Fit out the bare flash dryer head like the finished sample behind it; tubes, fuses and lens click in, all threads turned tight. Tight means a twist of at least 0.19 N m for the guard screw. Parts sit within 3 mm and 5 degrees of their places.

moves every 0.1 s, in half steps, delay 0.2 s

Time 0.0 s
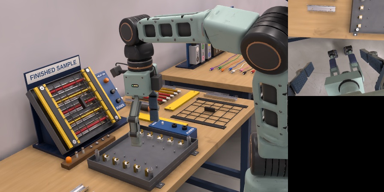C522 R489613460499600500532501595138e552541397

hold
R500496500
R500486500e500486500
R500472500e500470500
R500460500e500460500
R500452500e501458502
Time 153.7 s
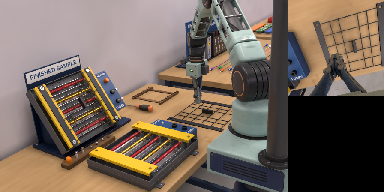C522 R545658620500600500559500581000e555535549

R548526555
R553538564500500500528
R542538554
R526528535
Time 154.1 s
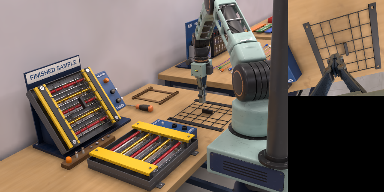C522 R554663631500600500559500581000e559545556

R510514517
hold
hold
R500500500500502500500
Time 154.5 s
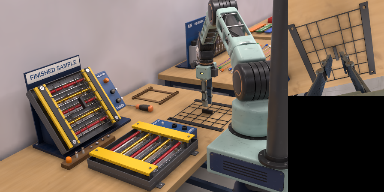C522 R558667635500600500559500581028e561551560

hold
hold
R500516500
R499532498
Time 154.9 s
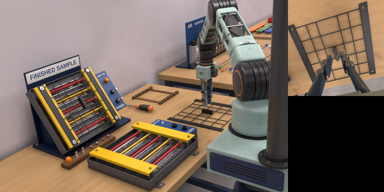C522 R558667635500600500559500580028e561551560

R499540498
R500536500
R500526500
R500516500
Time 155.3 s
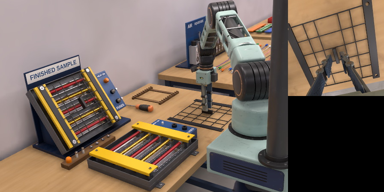C522 R558674635500600500559500580028e561556562

R500508500
hold
hold
R500500500500498500472
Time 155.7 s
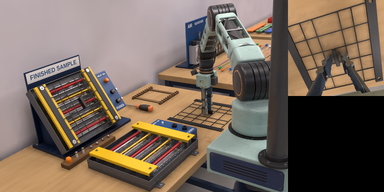C522 R558677635500600500559500580028e561557562

hold
hold
hold
hold
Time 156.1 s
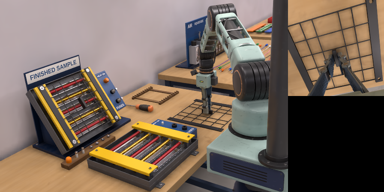C522 R558677635500600500559500581012e561557562

hold
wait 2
R497478495
R492454486
R474432469
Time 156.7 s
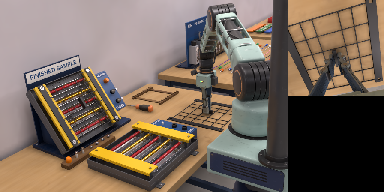C522 R558676635500600500559500581012e561556562

R459424448
R445428438500500500500
R441436431
R435448425
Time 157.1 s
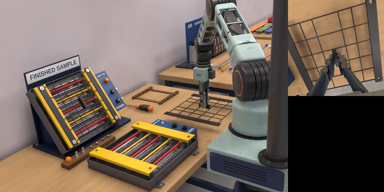C522 R551663627500600501559499581012e557540553

R434458423
R431470423
R429478419
R427486416
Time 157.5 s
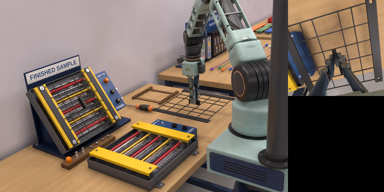C522 R537653611500600501559499581012e550527541

R431492418
R428498417
R431500418
R430502414
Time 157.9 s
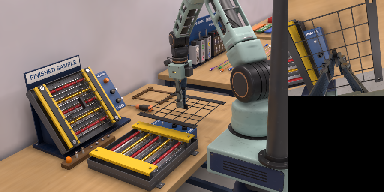C522 R521651593500600501559499581012e543520531

R431502415
R434504416
R433504414
R433504414
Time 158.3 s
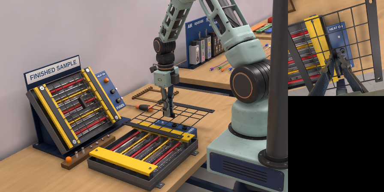C522 R506652575500600501559499581012e536516522

R435506413
R435506413
R438504418
R454506437
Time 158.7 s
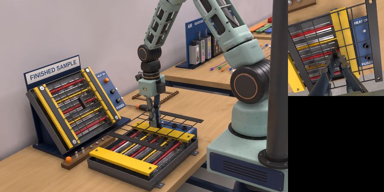C522 R491654556500600501559499580012e529515513

R470508460
R486504481498500501500
hold
hold
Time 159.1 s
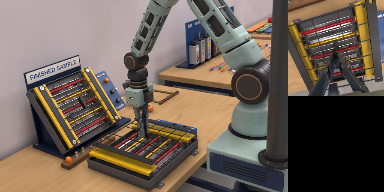C522 R482655544500600500559500581012e525516509

hold
R500512500
R501526502
R501528502
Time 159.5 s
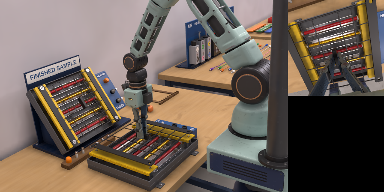C522 R482656544500600500559500581012e524516510

R501516502
hold
R502502499
hold
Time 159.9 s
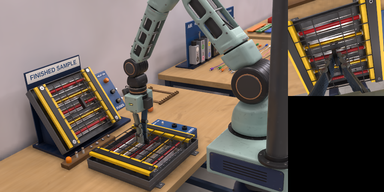C522 R482661544500600500559500581012e522518512

hold
R502504499500500500510
hold
hold
hold
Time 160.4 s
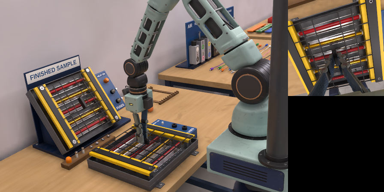C522 R482661544500600500559500581018e522519512

R500490500
R500472500
R487454501500502500500
R464444499500504500500
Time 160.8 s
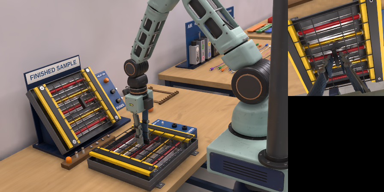C522 R482660544500600500559500581022e524517511

R438454498500508500512
R414474497500514500500
R404496496499518498500
R398508495500520500500
